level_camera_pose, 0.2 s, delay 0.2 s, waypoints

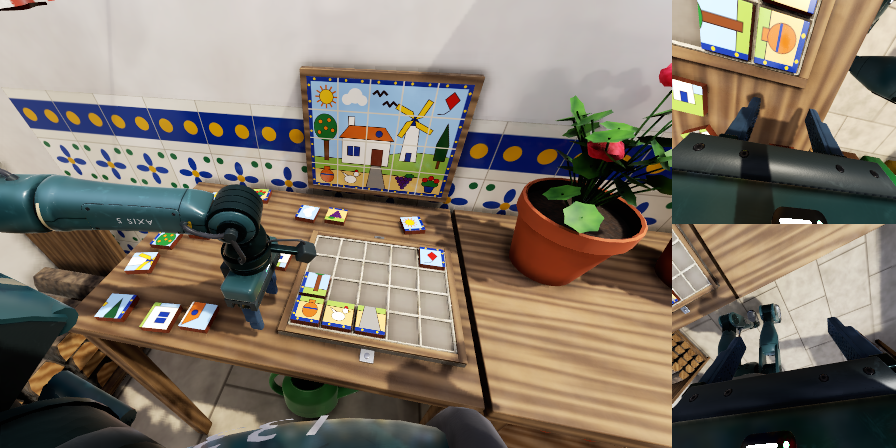R 367 215 64, 0 100 0, 93 0 -37, 110. L -127 444 287, 1 100 1, -17 1 -99, 61. Base. Head 22 41. Camera 1297, 0 66 75, 100 0 0
R592554266500600500593500463110 L468611322501600501483501401061 B500500500 E500500

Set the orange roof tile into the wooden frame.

L440613322500600500482500402061
